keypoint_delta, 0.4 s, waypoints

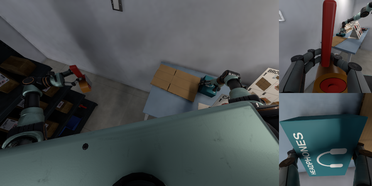R 618 753 422, 11 97 22, -89 0 47, 126, tips 0 -77 145, 12 75 146, -12 74 146. L -388 519 368, 90 19 38, 36 15 -92, 16, tips 0 17 145, 12 -16 146, -12 -16 146. Base. Camera 787, 0 90 43, 100 0 0

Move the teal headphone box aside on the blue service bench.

R501477501t500502500i500499500m500500500 L500499500495498513506502486t500482491i500513496m500516493 B500500500
